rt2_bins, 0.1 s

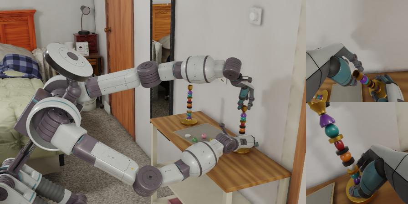R 1047 6 860, 19 81 -56, 98 -14 12, 59, tips 21 18 153, 30 98 155, 5 97 154. L 1039 5 1076, 0 0 -100, -74 -67 0, 0, tips 3 -44 153, 39 -72 155, 9 -55 87. Base. Camera 370 -1829 1787, 10 93 -34, 99 -10 0

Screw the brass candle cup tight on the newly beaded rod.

0 128 128 128 128 128 128 160 128 128 128 128 128 128 128 128 128 128 128 128 128 128 128 250 128 129 128 128 127 128 128 128 128 128 128 128
